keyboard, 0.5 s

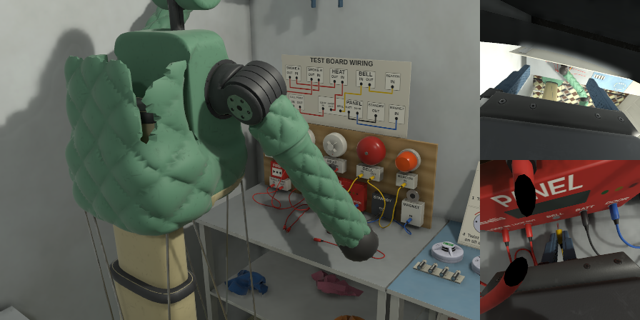R 317 873 1860, 37 82 43, 76 -1 -65, 11. L 331 108 2017, 0 100 0, 76 0 -65, 110. Camera 921, -2 34 94, 100 6 0

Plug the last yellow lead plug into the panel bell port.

R> w1 x11
